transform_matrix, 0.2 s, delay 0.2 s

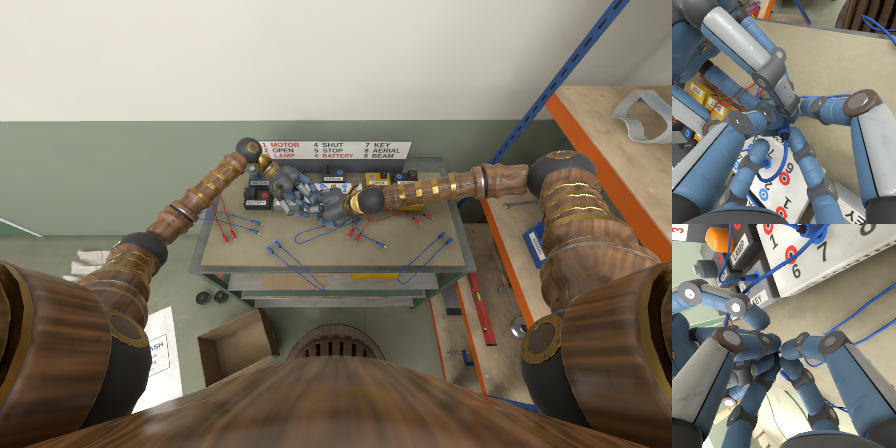R 604 71 147, 34 62 -71, -86 -11 -50, 7, tips 0 -18 178, 9 -1 172, -1 8 172, -18 1 178. L 617 97 162, -28 -65 -71, -90 44 -4, 58, tips 0 39 179, 15 0 180, 0 -39 179, -15 0 181. Base. Head 0 60. Camera 105 1 918, 50 0 -87, 0 -100 0
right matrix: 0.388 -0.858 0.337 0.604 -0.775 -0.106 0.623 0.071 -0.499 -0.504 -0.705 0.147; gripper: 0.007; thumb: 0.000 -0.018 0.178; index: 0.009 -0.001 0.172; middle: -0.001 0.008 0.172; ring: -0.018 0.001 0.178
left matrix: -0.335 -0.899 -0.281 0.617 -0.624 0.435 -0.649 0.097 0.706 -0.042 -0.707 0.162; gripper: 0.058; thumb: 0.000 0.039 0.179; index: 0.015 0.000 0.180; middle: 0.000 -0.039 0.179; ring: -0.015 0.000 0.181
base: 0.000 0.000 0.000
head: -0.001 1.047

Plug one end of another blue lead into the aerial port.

right matrix: 0.389 -0.858 0.337 0.604 -0.775 -0.107 0.623 0.072 -0.498 -0.503 -0.706 0.147; gripper: 0.005; thumb: 0.000 -0.018 0.177; index: 0.010 0.000 0.172; ring: -0.017 0.000 0.177
left gripper: 0.059; index: 0.000 -0.001 0.172; middle: 0.000 -0.040 0.179; ring: 0.003 0.000 0.169
head: 0.001 1.048
